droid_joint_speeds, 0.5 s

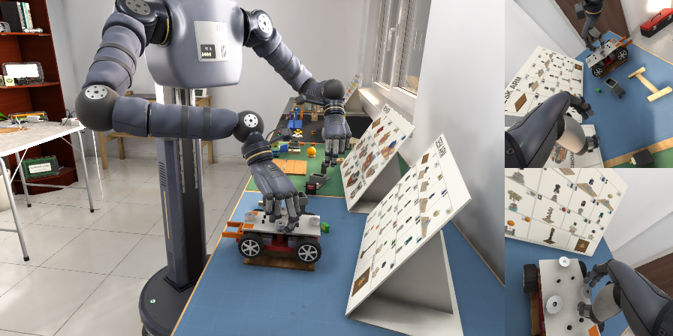R joints 46 39 -73 99 20 -70 73, 555 -174 855, -1 -1 -100, 99 -14 -1, 37, tips 15 21 124, 24 73 125, 6 73 125, -10 41 62, -22 39 57. L joints 17 46 -35 116 51 -62 -6, 449 169 895, 0 0 -100, -67 74 0, 37, tips 14 -20 125, 23 -73 125, 7 -73 125, -10 -40 66, -21 -39 59. Torso joints 779. Base. Camera 996 -687 1216, -68 66 -33, 70 72 0

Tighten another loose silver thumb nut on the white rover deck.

[0.46, 0.25, -0.51, -0.26, 1.38, 1.11, -2.04, 0.61, 0.000, 0.000, 0.000, 0.000, 0.000, 0.000, 0.000, 0.000, 0.000, 0.000, 0.000, 0.002, 0.001, 0.001, 0.002, 0.00, 0.00, 0.00, 0.00, 0.00, 0.00, 0.00, 0.61, 0.000, 0.000, 0.000, 0.000, 0.000, 0.000, 0.000, 0.000, 0.000, 0.000, 0.000, 0.000, 0.000, 0.000, 0.000, 0.000, 0.000, 0.000, 0.000]
